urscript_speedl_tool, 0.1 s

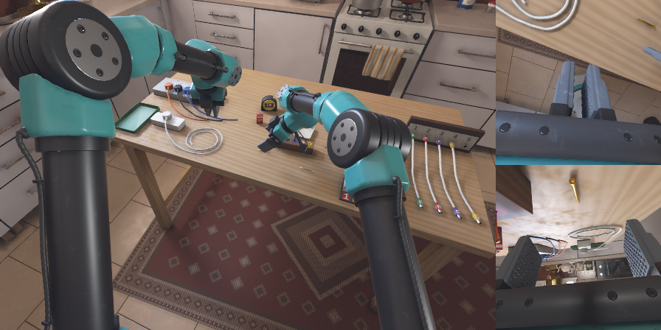R 71 635 744, -61 76 22, -32 1 -95, 94. L -111 484 704, 4 97 24, 99 0 -16, 13. Camera 702, 0 72 69, 100 0 0

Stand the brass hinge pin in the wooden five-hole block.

speedl(in_tool([0.002, 0.000, 0.005, 0.00, 0.00, 0.00]), a=5) # right
rq_move(109) # right
speedl(in_tool([0.000, 0.000, 0.000, 0.00, 0.00, 0.00]), a=5) # left
rq_move(221) # left
